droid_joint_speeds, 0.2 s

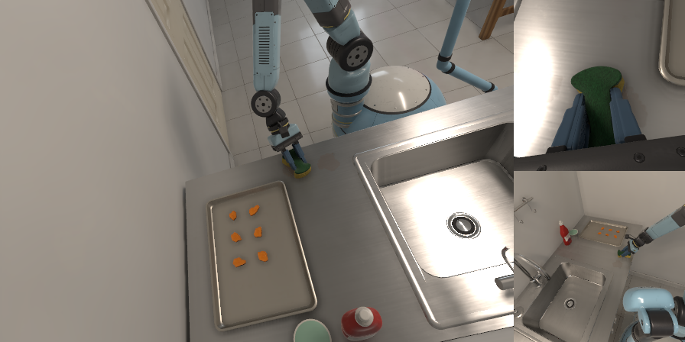R joints -6 20 36 132 57 29 60, 475 406 932, -19 59 -79, 95 33 1, 28. Camera 519 949 1703, 10 -58 -81, -96 17 -24

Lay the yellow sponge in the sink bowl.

[-0.03, -0.14, 0.25, 0.27, 0.40, -0.20, -0.17, 0.74]
